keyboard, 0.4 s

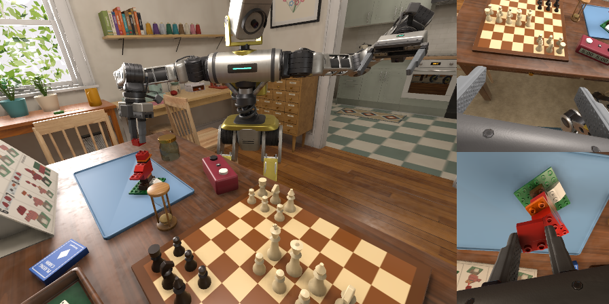R -324 250 663, -10 98 -18, 89 0 -46, 30. L 438 76 637, -62 61 -49, -59 4 81, 110. Base. Camera 428, -3 43 90, 100 6 0

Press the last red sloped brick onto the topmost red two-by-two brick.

R> d8 f1 s16 k1 q16 x30
